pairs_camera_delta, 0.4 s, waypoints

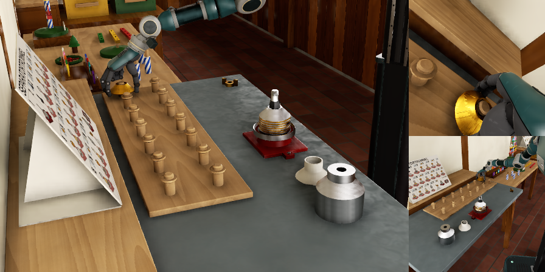R -264 -146 1730, 0 91 41, -95 13 -29, 73, tips 15 2 124, 24 90 125, 6 91 125, -10 40 64, -22 39 58. Base. Camera 615, -4 -91 -42

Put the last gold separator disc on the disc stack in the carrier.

position x=-1 y=-15 z=-8 rotation rx=+0.0 ry=-0.4 rz=-0.3 grip=-3 thumb thumb_x=+0 thumb_y=+1 thumb_z=+0 index index_x=+0 index_y=-2 index_z=+0 middle middle_x=+0 middle_y=+0 middle_z=+0 ring ring_x=+0 ring_y=+1 ring_z=+0 little little_x=+1 little_y=+1 little_z=-1 | base forward=+0 left=+0 turn_left=+0.0
